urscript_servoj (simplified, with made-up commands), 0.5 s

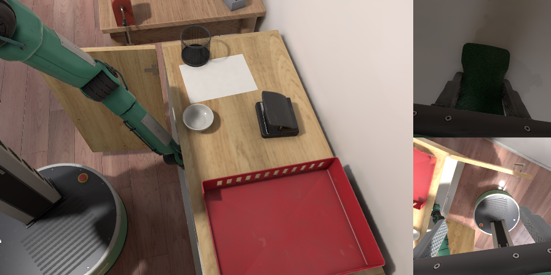R joints 113 5 -89 75 -68 99 -108, 572 80 1312, 0 0 -100, 0 -100 0, 110. L joints -8 25 -6 50 -48 -16 100, 384 592 508, 54 45 -71, 64 -77 0, 57. Torso joints 738. Camera 653 220 1663, -31 36 -88, 70 71 4
right: servoj([1.9773, 0.0808, -1.5495, 1.3004, -1.1923, 1.7266, -1.8885])
right: rq_move(0)
left: servoj([-0.1402, 0.4366, -0.1094, 0.8717, -0.8376, -0.2863, 1.7454])
left: rq_move(123)
set_torso([0.738])

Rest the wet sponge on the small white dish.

right: servoj([1.9775, 0.0796, -1.5495, 1.2973, -1.1922, 1.7276, -1.8897])
left: servoj([-0.0649, 0.3795, -0.1912, 0.8870, -0.7781, -0.3992, 1.6800])
left: rq_move(125)
